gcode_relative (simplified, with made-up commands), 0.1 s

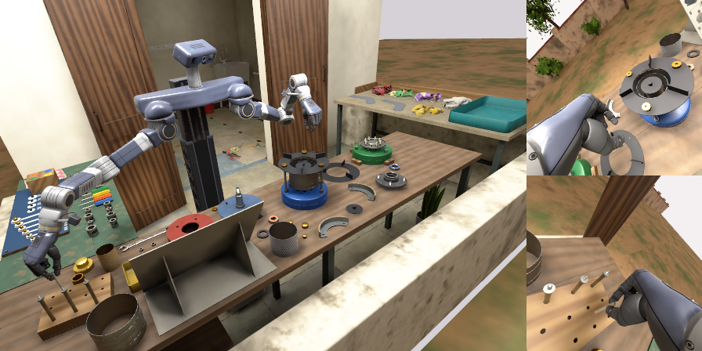R 473 -733 149, 0 0 -100, 49 -87 0, 0, tips 15 37 125, 16 54 126, 7 44 66, -10 42 59, -22 40 53. L 371 409 290, -1 0 -100, -100 10 1, 10, tips 15 -29 125, 15 -64 125, 7 -43 74, -10 -40 66, -21 -39 60. Base. Camera 1413 -512 782, -76 46 -47, 55 83 -9

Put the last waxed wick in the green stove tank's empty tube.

T2 G91 G1 X0.0 Y0.0 Z0.0 A0.0 B0.0 C0.0 S10.0
M100 (base) -3.5 20.7 0.0
